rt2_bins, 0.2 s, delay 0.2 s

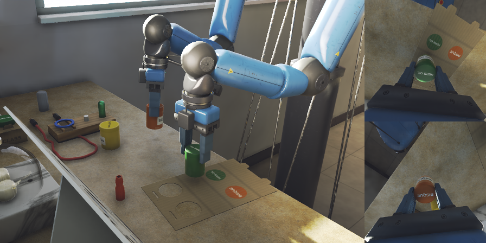R 481 -114 104, 6 1 -100, 57 82 5, 49. L 518 123 83, 0 0 -100, -16 99 0, 49. Base. Camera 982 682 499, -55 -72 -42, -80 60 2

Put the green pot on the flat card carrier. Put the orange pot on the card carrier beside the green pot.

0 128 128 128 128 128 128 132 128 128 128 128 128 128 133 129 134 127
